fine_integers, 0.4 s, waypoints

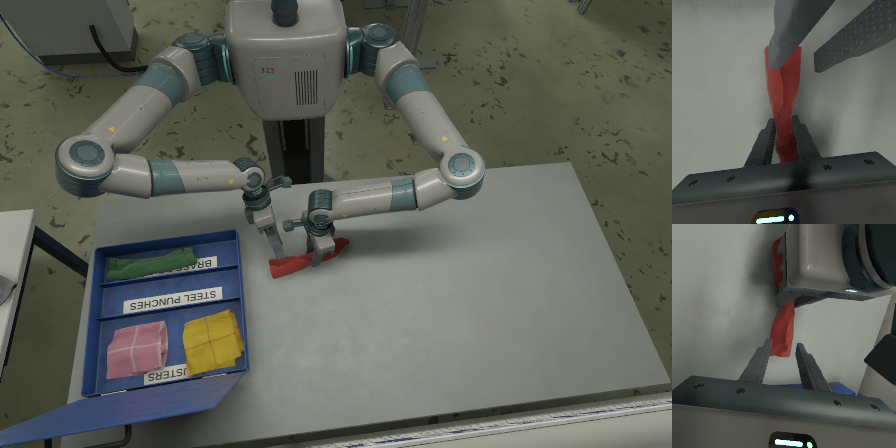R 499 -74 960, 39 20 -90, 89 14 42, 45. L 511 22 898, 11 -11 -99, -96 -28 -7, 31. Base. Camera 980 -5 2045, -45 8 -89, 11 99 4
49948,-7385,95978,18496,22293,6214,4454,51136,2159,89803,24810,-18697,2429,3097,0,0,0

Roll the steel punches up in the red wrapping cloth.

50623,-9632,99581,19789,21279,4285,5054,51132,2159,89726,24808,-18689,2412,2268,-3,10,5
